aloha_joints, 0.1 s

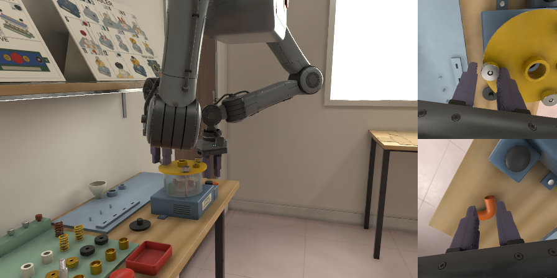R joints -39 21 -28 121 15 -77 64, 147 -173 59, 0 0 -100, 70 71 0, 28. L joints 3 14 -64 114 37 -105 106, 250 4 148, -1 -1 -100, -97 23 0, 31. Torso joints 579. Base. Camera -173 819 383, 31 -93 -19, -95 -31 -1
[0.053, 0.248, -1.124, 1.987, 0.649, -1.836, 1.842, 0.33, -0.685, 0.359, -0.490, 2.118, 0.271, -1.352, 1.110, 0.30, 0.579, 0.000, 0.000, 0.000]

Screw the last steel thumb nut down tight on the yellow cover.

[0.039, 0.280, -1.137, 2.020, 0.652, -1.828, 1.852, 0.32, -0.692, 0.360, -0.484, 2.120, 0.269, -1.349, 1.108, 0.30, 0.579, 0.000, 0.001, 0.001]
